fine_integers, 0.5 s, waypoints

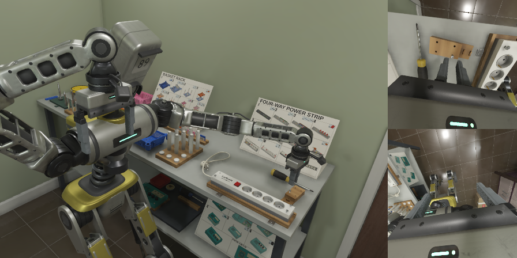R 282 -192 471, 0 0 -100, 0 -100 0, 110. L 540 506 86, 1 0 -100, -14 -99 0, 19. Base. Camera 774 -537 793, -53 72 -45, 79 61 5
28219,-19228,47110,31416,7,13,11000,53976,50587,8570,-31339,2187,-106,1901,0,0,0

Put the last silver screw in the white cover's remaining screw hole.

28233,-19216,47109,31414,6,12,11000,53962,50638,4381,-31390,2190,16,1901,13,1,0
